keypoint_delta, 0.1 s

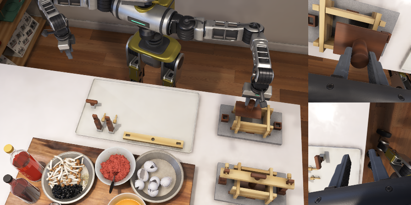R -462 1210 1008, 0 100 0, -10 0 100, 34. L 376 1232 715, -1 100 0, -98 -1 19, 29. Base. Camera 1432, -4 86 51, 100 4 0

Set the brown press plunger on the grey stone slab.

R500500500 L527510490513500497493500501 B500500500
